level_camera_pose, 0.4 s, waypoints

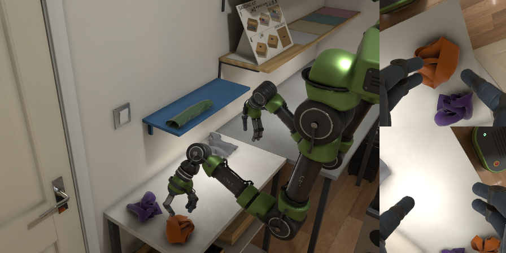R 277 842 1417, 1 100 0, 39 0 -92, 73, tips 0 -45 145, 12 45 146, -12 45 147. L -22 933 1022, 1 100 1, -90 1 -44, 47, tips 0 32 145, 12 -32 146, -12 -33 147. Camera 1093, 1 50 87, 100 -1 0
R569711604501600500539500408073t500500500i500500500m500500500 L495733505501600501410501456047t500500500i500500500m500500500

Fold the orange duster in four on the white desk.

R570722600501600500535500406070i500499501m500498500 L498749501500600500418500443039t500497500i500504500m500505500
